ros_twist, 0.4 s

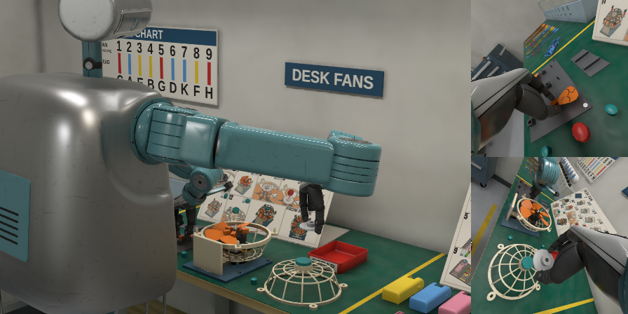R 472 -237 968, 0 0 -100, 48 88 0, 32, tips 15 13 125, 15 75 125, 6 45 63. L 474 194 833, 6 4 -100, 7 -100 -4, 7, tips 16 -32 124, 16 -62 126, 6 -45 63. Base. Camera -754 -1112 1478, 72 65 -23, 67 -74 1

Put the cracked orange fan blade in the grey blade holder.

right_twist: {linear: {x: 0.000, y: 0.000, z: 0.000}, angular: {x: 0.00, y: 0.00, z: 0.00}}
right_gripper: {position: 0.016}
right_thumb: {thumb_x: 0.000, thumb_y: 0.000, thumb_z: 0.000}
right_index: {index_x: 0.000, index_y: 0.000, index_z: 0.000}
right_middle: {middle_x: 0.000, middle_y: 0.000, middle_z: 0.000}
left_twist: {linear: {x: 0.000, y: 0.000, z: 0.013}, angular: {x: 0.00, y: 0.00, z: 0.00}}
left_gripper: {position: 0.006}
left_thumb: {thumb_x: 0.000, thumb_y: 0.000, thumb_z: 0.000}
left_index: {index_x: 0.000, index_y: 0.001, index_z: -0.003}
left_middle: {middle_x: 0.000, middle_y: 0.001, middle_z: 0.012}
cmd_vel: {linear: {x: 0.000, y: 0.000}, angular: {z: 0.000}}
